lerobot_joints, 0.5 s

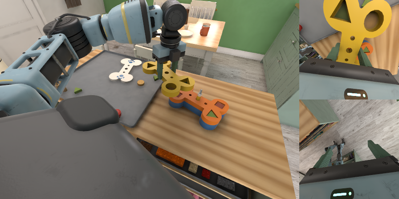R joints 17 132 13 119 129 -73 31, 384 -360 230, 1 0 -100, 0 -100 0, 110. L joints 117 55 -84 93 92 -98 112, 528 340 138, 0 -1 -100, 96 -28 0, 54. Torso joints 433. Base. Head 46 46. Camera 156 58 464, 49 50 -72, 72 -70 0
{"right_j1.pos": 16.6, "right_j2.pos": 132.1, "right_j3.pos": 12.8, "right_j4.pos": 119.4, "right_j5.pos": 128.7, "right_j6.pos": -72.8, "right_j7.pos": 31.1, "right_grip.pos": 100, "left_j1.pos": 116.7, "left_j2.pos": 54.7, "left_j3.pos": -84.1, "left_j4.pos": 93.0, "left_j5.pos": 92.4, "left_j6.pos": -98.1, "left_j7.pos": 112.3, "left_grip.pos": 49, "t1.pos": 432.6, "forward.pos": 0.0, "left.pos": 0.0, "turn_left.pos": 0.0, "pan.pos": 45.7, "tilt.pos": 45.9}

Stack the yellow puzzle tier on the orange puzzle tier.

{"right_j1.pos": 16.5, "right_j2.pos": 132.1, "right_j3.pos": 12.7, "right_j4.pos": 119.5, "right_j5.pos": 128.6, "right_j6.pos": -72.6, "right_j7.pos": 31.1, "right_grip.pos": 100, "left_j1.pos": 118.2, "left_j2.pos": 36.7, "left_j3.pos": -84.1, "left_j4.pos": 83.1, "left_j5.pos": 93.0, "left_j6.pos": -99.0, "left_j7.pos": 134.6, "left_grip.pos": 40, "t1.pos": 433.4, "forward.pos": 0.0, "left.pos": 0.0, "turn_left.pos": 0.0, "pan.pos": 45.7, "tilt.pos": 45.9}
